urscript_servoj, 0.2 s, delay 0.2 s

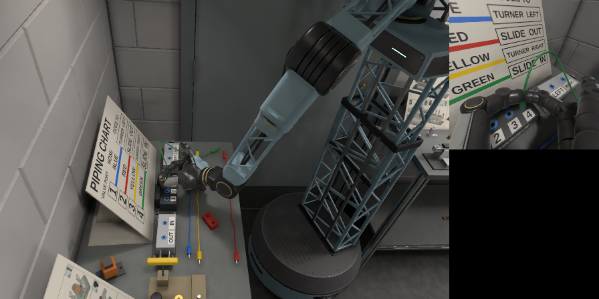R joints -29 95 -18 84 85 -48 89, 762 -73 81, 52 -75 -41, -81 -58 1, 0, tips 0 -12 156, 30 112 167, 0 7 158, -30 107 170. Torso joints 955. Camera 958 721 955, -34 -65 -68, -92 38 9
servoj([-0.5003, 1.6540, -0.3065, 1.4587, 1.4878, -0.8435, 1.5571])
rq_move(255)
set_thumb([0.000, -0.012, 0.156])
set_index([0.030, 0.112, 0.167])
set_middle([0.000, 0.007, 0.158])
set_ring([-0.030, 0.107, 0.170])
set_torso([0.955])

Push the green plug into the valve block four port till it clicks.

servoj([-0.5690, 1.5383, -0.3049, 1.6531, 1.4143, -0.7857, 1.5988])
rq_move(232)
set_thumb([0.000, -0.020, 0.158])
set_index([0.030, 0.125, 0.156])
set_middle([0.000, 0.018, 0.160])
set_ring([-0.030, 0.124, 0.157])
set_torso([0.957])
